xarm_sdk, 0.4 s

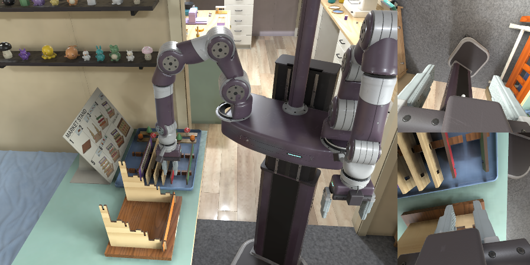R 193 -405 121, 2 0 -100, -42 91 0, 32. L 269 252 313, 0 0 -100, 43 -90 0, 94. Base. Camera 999 246 1054, -69 -43 -59, -51 86 -4
right.set_servo_cartesian([192.6, -404.6, 121.3, -179.8, 1.1, -155.0])
right.set_gripper_position(289)
left.set_servo_cartesian([268.7, 252.1, 312.6, -179.8, 0.2, 25.7])
left.set_gripper_position(850)
base.move(0.0, 0.0, 0.0)

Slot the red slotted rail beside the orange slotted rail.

right.set_servo_cartesian([105.3, -454.2, 118.1, -180.0, 0.5, -155.0])
right.set_gripper_position(356)
left.set_servo_cartesian([268.1, 252.0, 312.7, -179.7, 0.1, 25.7])
